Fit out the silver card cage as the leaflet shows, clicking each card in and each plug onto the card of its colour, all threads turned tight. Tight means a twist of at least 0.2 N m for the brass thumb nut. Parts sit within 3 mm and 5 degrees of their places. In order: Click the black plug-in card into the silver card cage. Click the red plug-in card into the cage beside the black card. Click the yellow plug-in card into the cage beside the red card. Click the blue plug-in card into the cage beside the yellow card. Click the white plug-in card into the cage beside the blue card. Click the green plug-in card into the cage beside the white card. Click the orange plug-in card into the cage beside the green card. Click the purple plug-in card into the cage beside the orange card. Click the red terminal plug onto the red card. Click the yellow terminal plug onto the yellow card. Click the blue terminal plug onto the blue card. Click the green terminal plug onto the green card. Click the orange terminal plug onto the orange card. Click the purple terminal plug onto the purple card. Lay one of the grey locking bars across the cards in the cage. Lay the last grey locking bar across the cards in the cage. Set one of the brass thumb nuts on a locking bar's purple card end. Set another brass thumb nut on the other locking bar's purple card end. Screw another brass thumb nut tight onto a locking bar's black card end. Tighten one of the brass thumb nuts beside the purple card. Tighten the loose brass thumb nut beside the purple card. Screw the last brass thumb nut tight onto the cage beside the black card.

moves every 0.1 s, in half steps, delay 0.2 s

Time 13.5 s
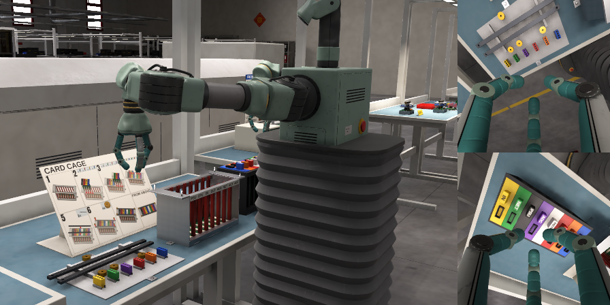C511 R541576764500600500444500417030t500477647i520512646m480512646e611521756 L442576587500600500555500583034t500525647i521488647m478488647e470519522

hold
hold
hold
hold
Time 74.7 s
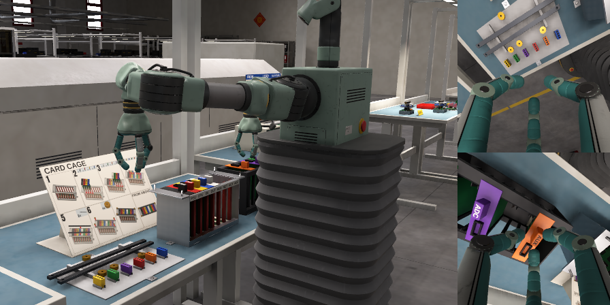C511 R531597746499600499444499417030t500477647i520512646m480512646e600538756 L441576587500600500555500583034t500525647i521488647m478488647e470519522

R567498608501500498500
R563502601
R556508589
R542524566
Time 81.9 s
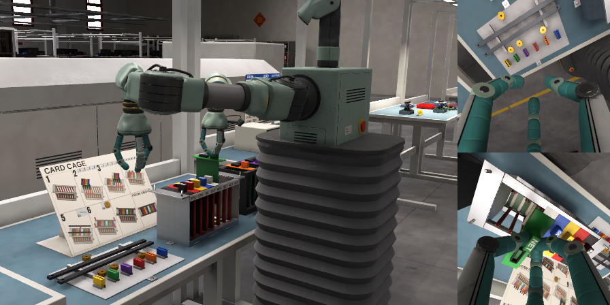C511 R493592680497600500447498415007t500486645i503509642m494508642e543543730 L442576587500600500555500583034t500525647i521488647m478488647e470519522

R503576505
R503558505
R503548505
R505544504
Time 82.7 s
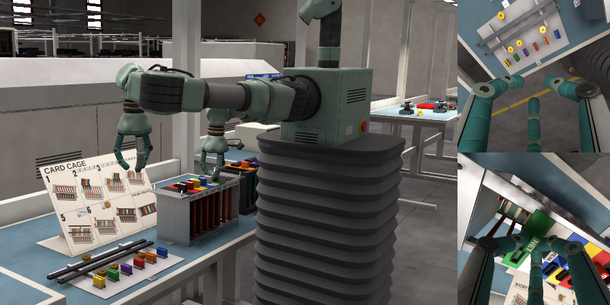C511 R493606681496600500447498415007t500486644i503509641m494509642e545553730 L442576586500600500555500583034t500525647i521488647m478488647e470519522

R501526496
R501514496m535475457
R502500499
R502498499
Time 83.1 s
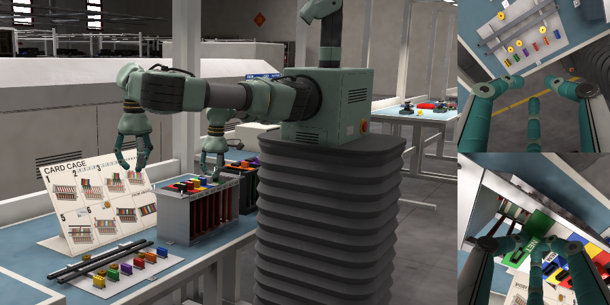C511 R493606681497600500447498416007t500485644i503509641m494508642e545553729 L442576587500600500555500583034t500525647i521488647m478488647e470519523

hold
hold
R502498499
hold
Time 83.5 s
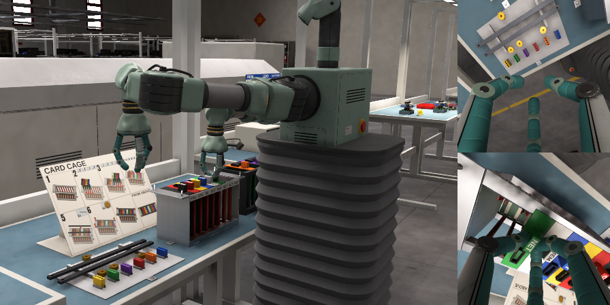C511 R493606681498600500447499416007t500485644i503509641m494508642e545553729 L441576587500600500555500583034t500525647i521488647m478488647e470519522

Rt500532479i472479471m530479470
Rt500512494i489491492m512492492
Rt500499500i500500501m500500501
R502500499t500498500i501501500m499501500
Rt500498500i502502500m498502500
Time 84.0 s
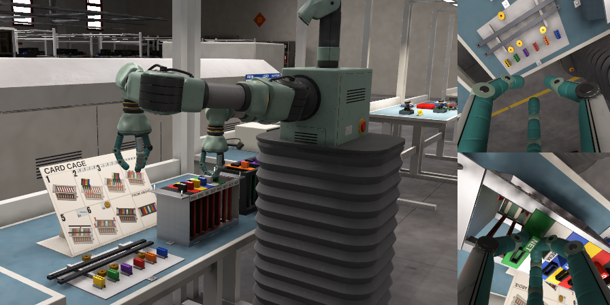C511 R493606681497600500447499415010t500483645i504509643m492509643e545553729 L441576587500600500555500583034t500525647i521488647m478488647e470519522

Rt500498499i502502499m498502499
Rt500498499
hold
R504492501i501500500
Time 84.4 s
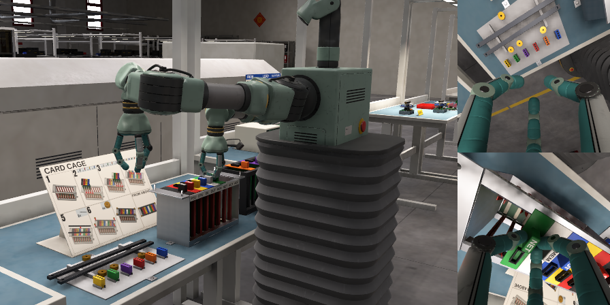C511 R493606680497600500447498415016t500480644i507511642m490511643e545553729 L441576587500600500555500583034t500525647i521488647m478488647e470519522

R503464503t500502500
R507438510
R522440540t500500501i506501502m496501502
R541464570500502500500t500497501i509501503m493501502
R554486596t500496502i510501504m492500503
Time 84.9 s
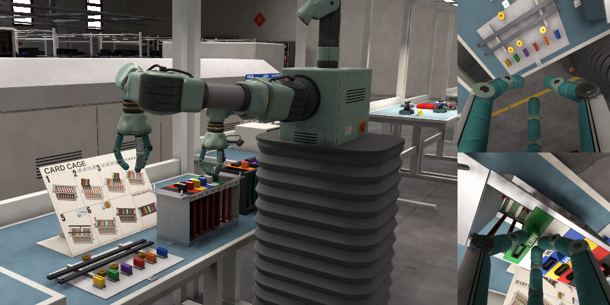C511 R494598683497600500447498415016t500481645i508511642m490511643e546548732 L441576587500600500555500583034t500525647i521488647m478488647e470519522

R557496606499502498500i508500503m493500502
R557498608t500498501i505500502
R555498605501502498500i503500501
R555498605501502498500
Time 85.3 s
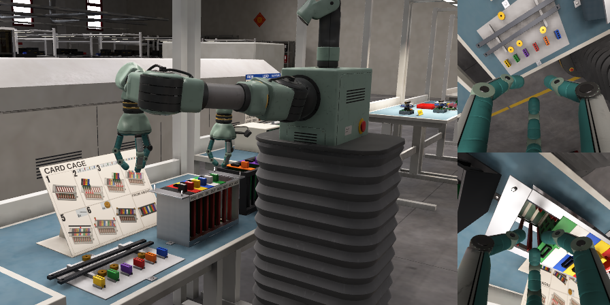C511 R502597699498600499446498416027t500478646i518512646m482511646e561545743 L441576587500600500555500583034t500525647i521488647m478488647e470519522

R557498606m499500501
R557498606501502498500i501500500
R556500603
R549506591500502500500
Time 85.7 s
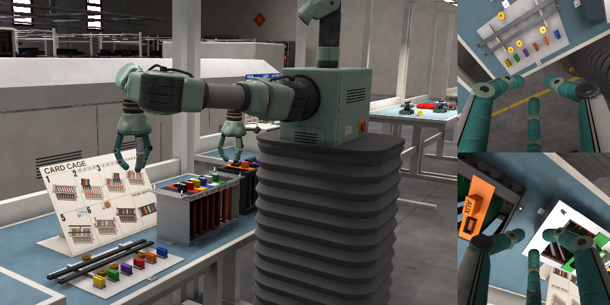C511 R514597721499600499445499417030t500477646i520512646m480512647e578543751 L441576587500600500555500583034t500525647i521488647m478488647e470519522

R539518574
R525536543
R512546518
R504536501
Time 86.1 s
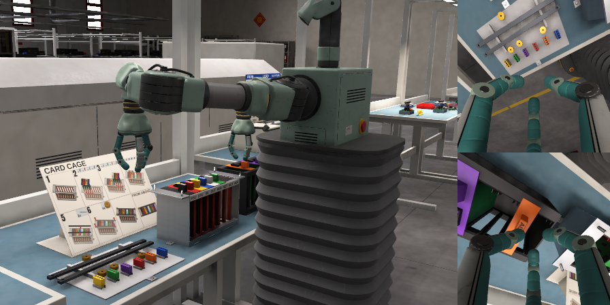C511 R521599734499600499444499417030t500477646i520512646m480512647e590543754 L441576587500600500555500583034t500525647i521488647m478488647e470519522

hold
hold
R502498499
hold
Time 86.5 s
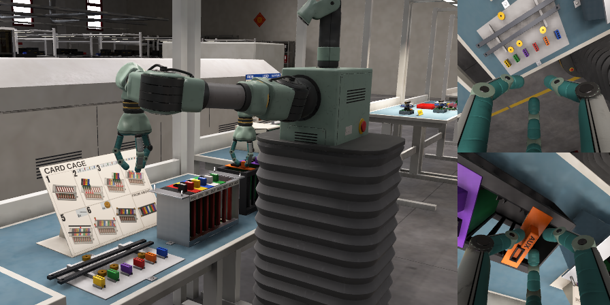C511 R521605736499600499444499417030t500477646i520512646m480511647e590545754 L441576587500600500555500583034t500525647i521488647m478488647e470519522

Rt500504500i497498500m504498500
Rt500505500i496498500m505497500
Rt500505500i496498500
Rt500499500i496498500m505497500
Ri496498500m505497500
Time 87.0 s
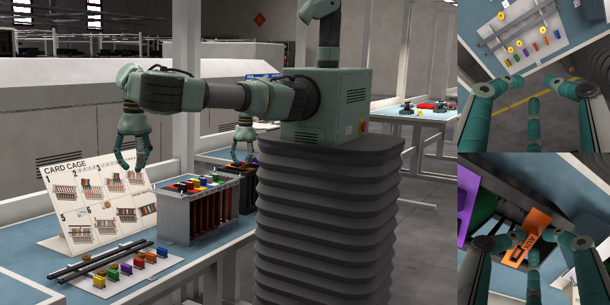C511 R521605736499600499444499417022t500481647i517510647m484509647e590545754 L441576587500600500555500583034t500525647i521488647m478488647e470519522

Ri496497500m503499500
Ri496497500m500500499
Ri496497500
Ri495497500
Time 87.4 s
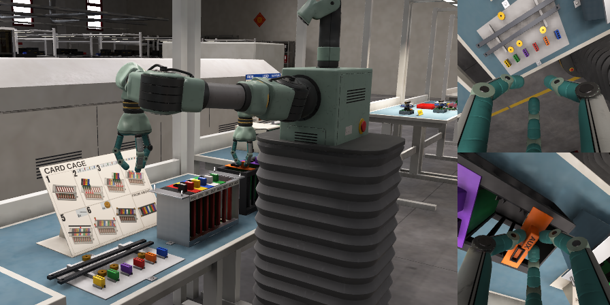C511 R521605735499600499444499417019t500478647i513508647m487508647e590545754 L441576587500600500555500583034t500525647i521488647m478488647e470519522

Rt500501500i499500500m500499500
Rt500518492i480488486m521488487
Rt500533479i464479464m537479467
Rt500541467i459475446m542475449
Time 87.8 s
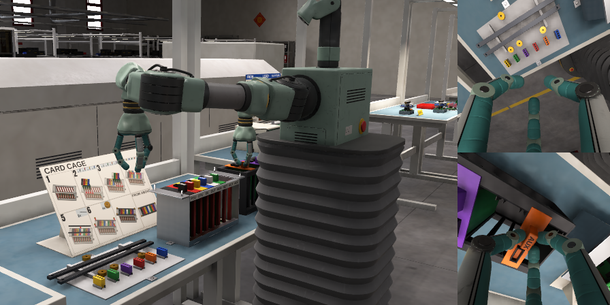C511 R521605735499600499444499417017t500479647i510506647m486508646e590545754 L441576587500600500555500583034t500525647i521488647m478488647e470519522

Ri463475451m536476456
R502492499t500539469i462475450m537476454
R502470501501500498500t500538470
R504442501
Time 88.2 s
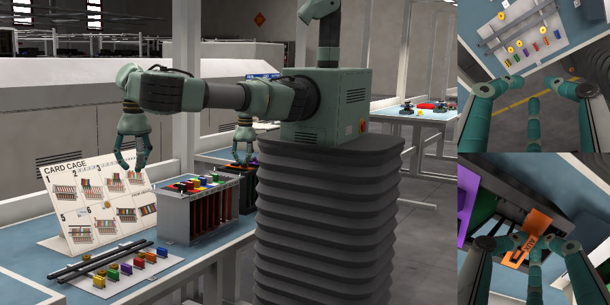C511 R521605735499600499444499417006t500483645i504506643m495506642e590545754 L441576587500600500555500583034t500525647i521488647m478488647e470519522

R504410501
R504390501
R504378501
R504374499
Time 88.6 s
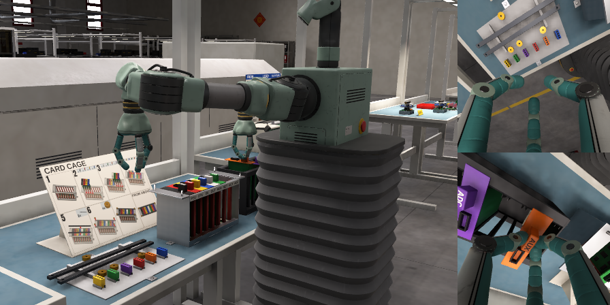C511 R521592736500600499444499417006t500483645i504506644m495506642e589538755 L441576587500600500555500583034t500525647i521488647m478488647e470519522

R502374499
R501376498
R500384494
R496394484
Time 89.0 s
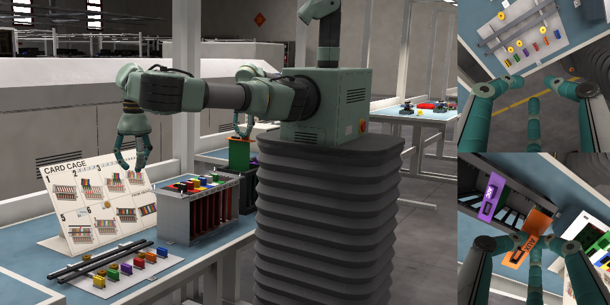C511 R521572736500600499444499417006t500483645i504506644m495506642e588524755 L441576587500600500555500583034t500525647i521488647m478488647e470519522

R486420463t500538471
R474444439
R460472414
R452486399
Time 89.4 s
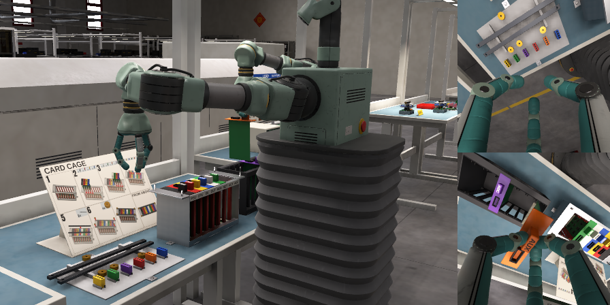C511 R519553730500600500444500417006t500483644i504506643m495506642e582514753 L441576587500600500555500583034t500525647i521488647m478488647e470519522

R450496390
R450498390
R452498391
R453498393
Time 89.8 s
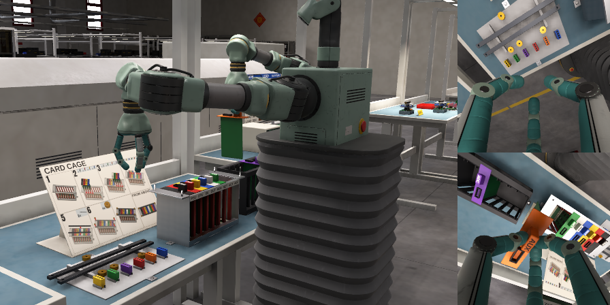C511 R510552713501600500444500417006t500483644i504506643m495506642e566513747 L441576587500600500555500583034t500525647i521488647m478488647e470519522

R456502400
R461510410
R474532439
R488548468
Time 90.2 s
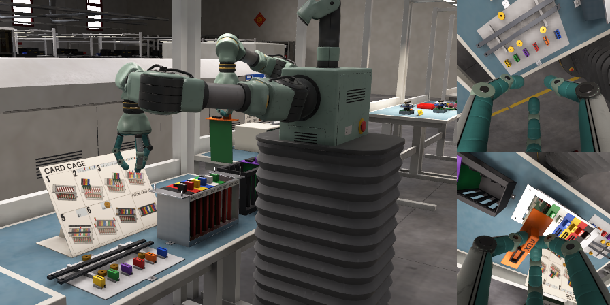C511 R500553692501600500444500417006t500483644i504506643m495506642e549514737 L441576587500600500555500583034t500525647i521488647m478488647e470519522

R498540491
R504518501
hold
hold
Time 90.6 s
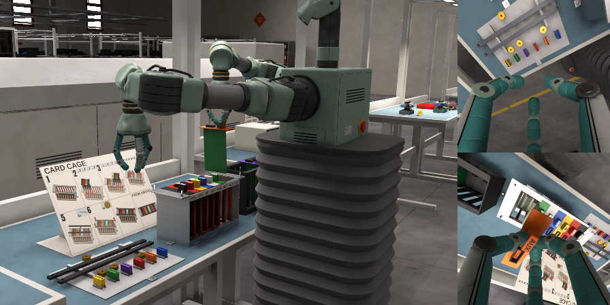C511 R498560687500600500444500417006t500483644i504506643m495506642e546520735 L441576587500600500555500583034t500525647i521488647m478488647e470519522

hold
R502504499498500506500
R502508501500500508500
R503508503500500508500
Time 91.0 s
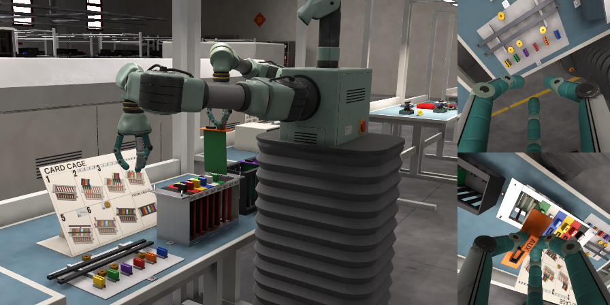C511 R498560687499600499444499417006t500483644i504506643m495506642e546520735 L441576587500600500555500583034t500525647i521488647m478488647e470519522

R504504501
R504514501
R504528499
R504540499e500542500 Le496500505
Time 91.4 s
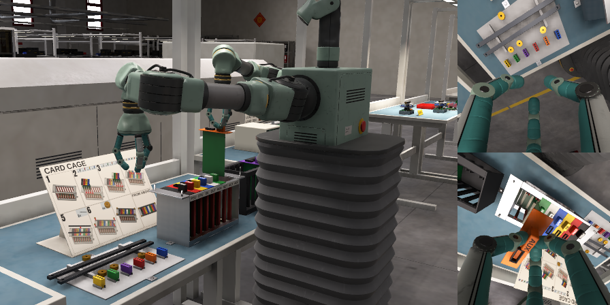C511 R498562687496600499444497417006t500483644i504506643m495506642e547523736 L441576587500600500555500583034t500525647i521488647m478488647e470519522

R504548501e500546500
R504562501
R504578501
R504594501
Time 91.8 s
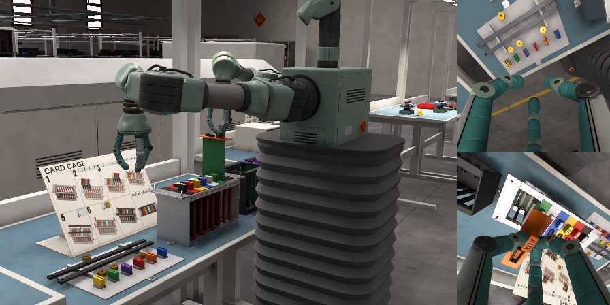C511 R498570687496600499444497417006t500483644i504506643m495506642e548531737 L441576587500600500555500583034t500525647i521488647m478488647e470519522

R504606501
R502608501
R504604501
R503594503
